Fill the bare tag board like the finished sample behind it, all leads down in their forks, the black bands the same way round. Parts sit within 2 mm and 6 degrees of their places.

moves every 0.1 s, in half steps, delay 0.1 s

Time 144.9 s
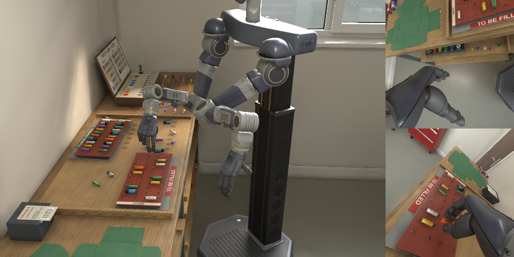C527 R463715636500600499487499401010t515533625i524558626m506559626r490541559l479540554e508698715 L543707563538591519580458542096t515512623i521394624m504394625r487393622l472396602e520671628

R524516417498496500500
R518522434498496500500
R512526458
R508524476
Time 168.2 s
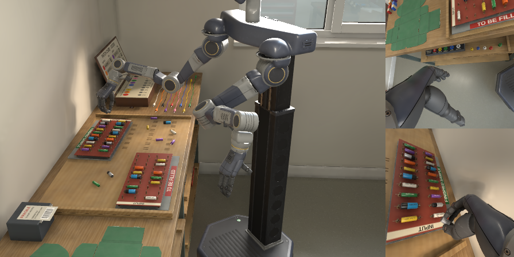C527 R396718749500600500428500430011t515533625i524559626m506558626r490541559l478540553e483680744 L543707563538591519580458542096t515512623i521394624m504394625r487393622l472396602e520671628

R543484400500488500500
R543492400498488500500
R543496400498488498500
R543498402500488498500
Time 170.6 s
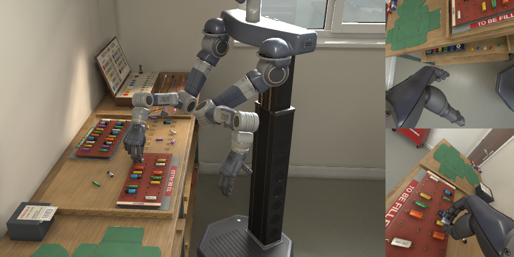C527 R451714618500600499474499403011t515533625i524559626m506558626r490541559l478540553e497690704 L543707563538591519580458542096t515512623i521394624m504394625r487393622l472396602e520671628

R544498404500488500500i500497499
R542502404498490500500
R540506407498490500500
R536514419498488500500
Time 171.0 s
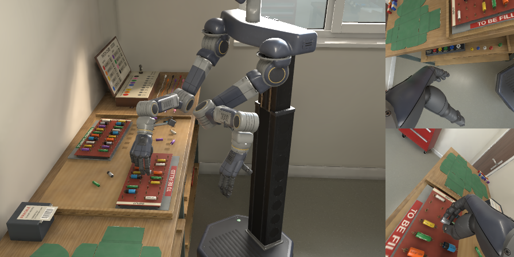C527 R461715593500600499483499401011t515533625i524559626m506558626r490541559l478540553e494682691 L543707563538591519580458542096t515512623i521394624m504394625r487393622l472396602e520671628

R529522437498490500500
R518526461498494500500
R511524478498496500500
R505518493
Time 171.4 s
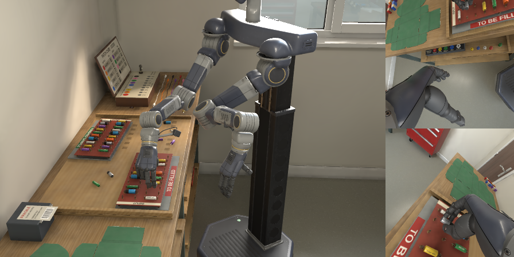C527 R466720581500600499490499401011t515533625i524559626m506558626r490541559l478540553e495674680 L543707563538591519580458542096t515512623i521394624m504394625r487393622l472396602e520671628

R502510500498498500500
hold
R501500504
hold
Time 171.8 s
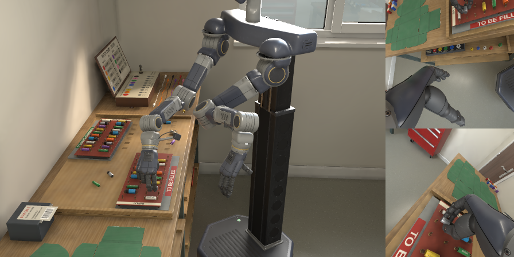C527 R467722580500600498491498400011t515533625i524559626m506558626r490541559l478540553e496674678 L543707563538591519580458542096t515512623i521394624m504394625r487393622l472396602e520671628

hold
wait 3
R499498506
R499498508
hold
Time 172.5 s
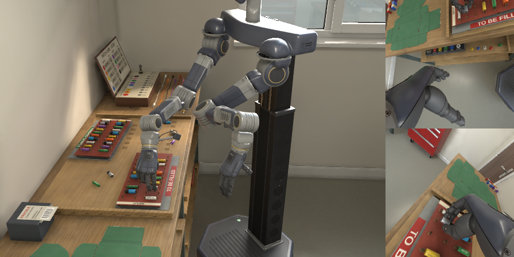C527 R466723580500600498491498400011t515533625i524559626m506558626r490541559l478540553e496674679 L543707563538591519580458542096t515512623i521394624m504394625r487393622l472396602e520671628

hold
hold
R500504500500496500500
R500508498500492500500
R502512500498492500500
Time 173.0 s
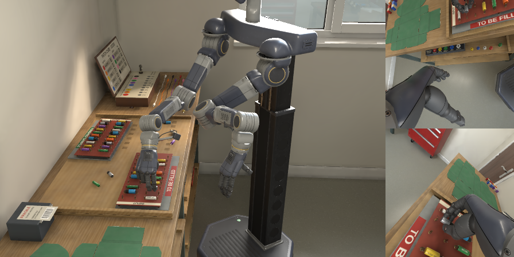C527 R466723580500600499492499400011t515533625i524559626m506558626r490541559l478540553e496674679 L543707563538591519580458542096t515512623i521394624m504394625r487393622l472396602e520671628

R503516504
R501516504500500500500
R501510504
R502504502
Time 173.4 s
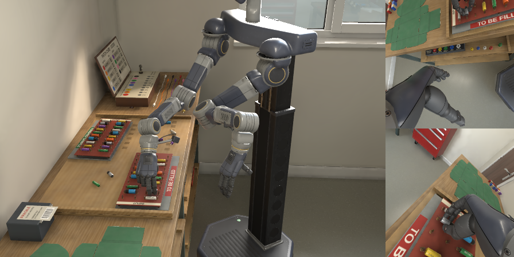C527 R466727580500600498496498400011t515533625i524559626m506558626r490541559l478540553e496673678 L543707563538591519580458542096t515512623i521394624m504394625r487393622l472396602e520671628

hold
R501500504
hold
hold
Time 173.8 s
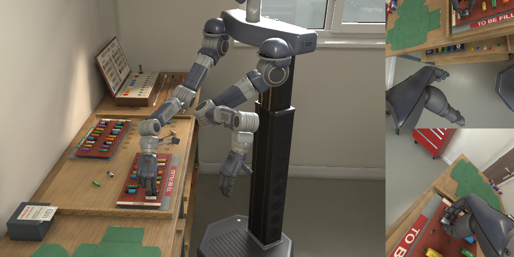C527 R466727580500600498495498400011t515533625i524559626m506558626r490541559l478540553e496673678 L543707563538591519580458542096t515512623i521394624m504394625r487393622l472396602e520671628

hold
Rt501504499i500498500m500498500
R502498502t499500500i500499500m500499500
Rt500498500i500501500m500501500
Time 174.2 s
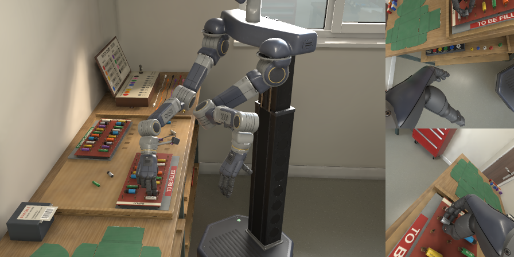C527 R466728580500600498495498400011t515533625i525559626m506558626r490541559l478540553e496673678 L543707563538591519580458542096t515512623i521394624m504394625r487393622l472396602e520671628

Rt500497500i500503500m500503500
Rt500497500i500505500m500505500
Rt500496500i500505500m500505500
Rt500498500
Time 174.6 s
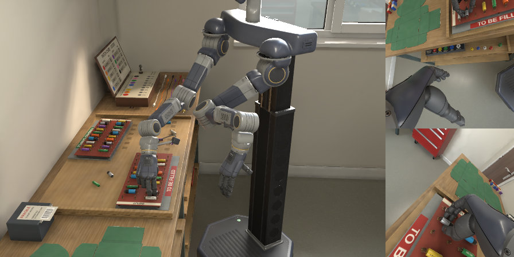C527 R466728580500600498495498400017t515530625i525562626m506561626r490541559l478540553e496673678 L543707563538591519580458542096t515512623i521394624m504394625r487393622l472396602e520671628

Rm500503500
Rm500503500
Rm500503500
R501498504m500503500
R501496506
R501494506m500503501
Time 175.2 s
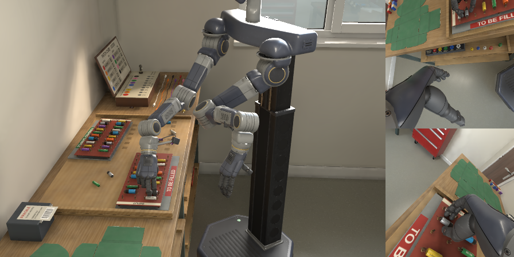C527 R466727580500600498495498400022t515528625i525565626m506564625r490541559l478540553e496673678 L543707563538591519580458542096t515512623i521394624m504394625r487393622l472396602e520671628

R503490504i500501500m500500501r500500501l500500501
R503482504t500501499i499500499m500498500r500499504l500499503
R503472504i499499499r500499505l500499504
R501464508l501499504
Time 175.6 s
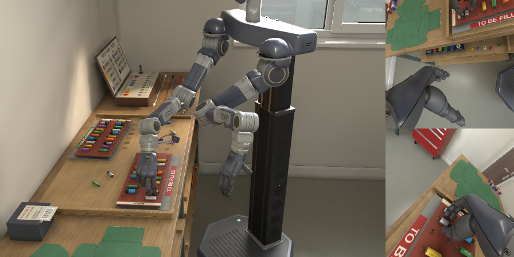C527 R466725580500600498495498400023t515528625i524565626m506566626r490541560l478540554e496674678 L543707563538591519580458542096t515512623i521394624m504394625r487393622l472396602e520671628

R500456516502504500500t500501500
R499452533504508499500r500500502l501500502
R498450551506514501500r500500502e485520533
R497454569508516499500
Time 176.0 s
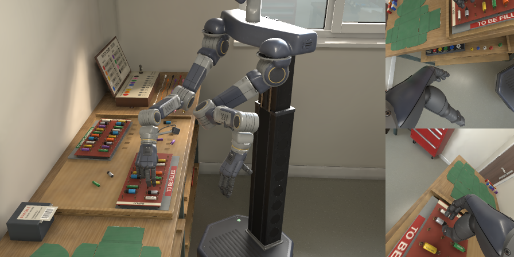C527 R466717584500600500492500400020t515529624i524564625m506564625r490540564l479539558e495675681 L543707563538591519580458542096t515512623i521394624m504394625r487393622l472396602e520671628

R495462588508518499500
R493470600508518499500
R494480602510518496500
R494490602510520496500
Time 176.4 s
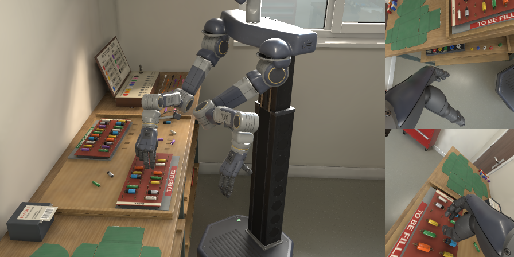C527 R465709599500600504481504402020t515530624i524564625m506564625r490540566l479539559e494683692 L543707563538591519580458542096t515512623i521394624m504394625r487393622l472396602e520671628

R494496602510520496500
R494500602510518496500
R494500602510518496500
R494500602510518496500
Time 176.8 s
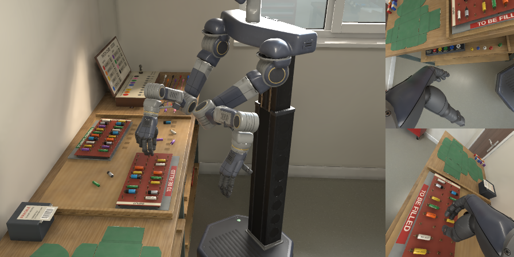C527 R463707624504599510465511407020t515530624i524564625m506564625r490540566l479539559e498691704 L543707563538591519580458542096t515512623i521394624m504394625r487393622l472396602e520671628

R494500602510520496500
R492500603510520496500
R493500600509518495500
R493500600507518495500
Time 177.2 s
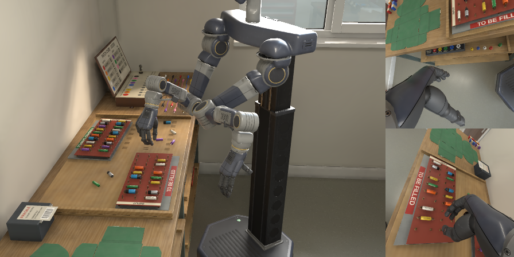C527 R462707646508598515452517414020t515530624i524564625m506564625r490540566l479539559e504696713 L543707563538591519580458542096t515512623i521394624m504394625r487393622l472396602e520671628

R492500603507518495500
R492502603509518495500
R494500602509518495500
R493500600507518495500
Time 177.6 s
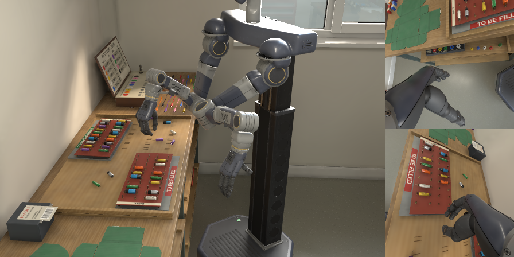C527 R460707668515597519441524423020t515530624i524564625m506564625r490540566l479539559e510699720 L543707563538591519580458542096t515512623i521394624m504394625r487393622l472396602e520671628

R493500600507520495500
R493500600507520493500
R493500600507518493500
R494500590505516495500
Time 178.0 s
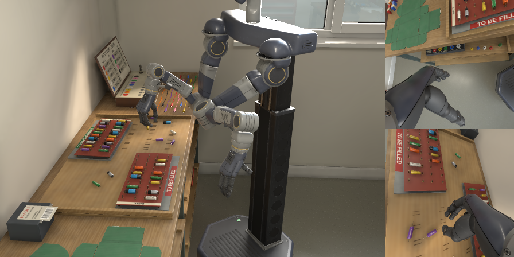C527 R459707690522595521432530433020t515530624i524564625m506564625r490540566l479539559e515701724 L543707563538591519580458542096t515512623i521394624m504394625r487393622l472396602e520671628

R497500573505514495500
R497498561505512495500e497498517
R495498557504510497500e492494540
R495498561504512497500e491492562
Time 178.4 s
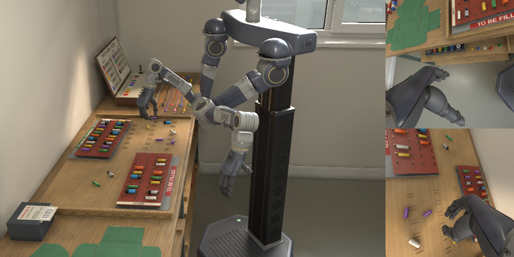C527 R457707707528594521426535442020t515530624i524564625m506564625r490540566l479539559e515701727 L543707563538591519580458542096t515512623i521394624m504394625r487393622l472396602e520671628

R496500567503512495500e492490566
R497500571503514493500e495488561
R497500569503516493500e497486557
R498500563503516495500e497486549
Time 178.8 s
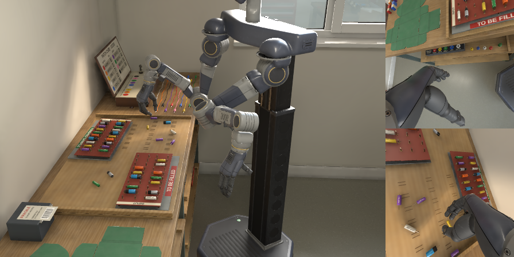C527 R456707721533592521422539450020t515530624i524564625m506564625r490540566l479539559e514699740 L543707563538591519580458542096t515512623i521394624m504394625r487393622l472396602e520671628

R499498545504512497500e499490533
R500498526502506498500e497492519
hold
R501498504
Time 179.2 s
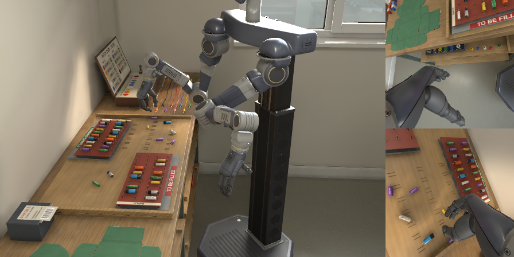C527 R456707732538591519420542458020t515530624i524564625m506564625r490540566l479539559e514697747 L543707563538591519580458542096t515512623i521394624m504394625r487393622l472396602e520671628

hold
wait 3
R504500497
R503500495
hold
